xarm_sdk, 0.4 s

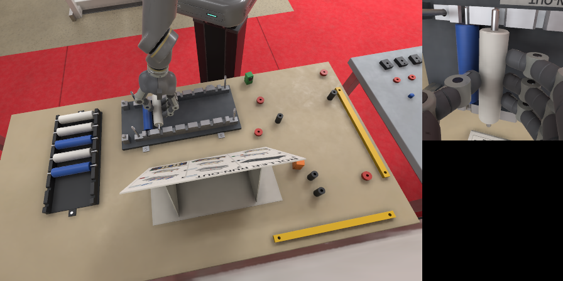R 454 10 934, 14 -20 -97, -58 78 -24, 24, tips 0 -25 175, 30 22 178, 0 22 178, -30 22 178. Base. Camera 778 403 1594, -38 -22 -90, -44 90 -3
arm.set_servo_cartesian([454.0, 9.7, 934.1, -165.8, -0.3, -143.6])
arm.set_gripper_position(132)
arm.move_thumb(0.0, -25.0, 174.8)
arm.move_index(30.3, 22.3, 177.7)
arm.move_middle(0.0, 21.9, 177.9)
arm.move_ring(-30.3, 21.9, 177.9)
base.move(0.0, 0.0, 0.0)

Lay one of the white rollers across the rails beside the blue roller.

arm.set_servo_cartesian([453.8, 9.5, 927.6, -165.9, 0.5, -143.5])
arm.set_gripper_position(50)
arm.move_thumb(0.0, -3.8, 166.2)
arm.move_index(30.3, 11.0, 173.9)
arm.move_middle(0.0, 9.0, 173.0)
arm.move_ring(-30.3, 11.0, 174.4)
base.move(0.1, 0.0, 0.0)
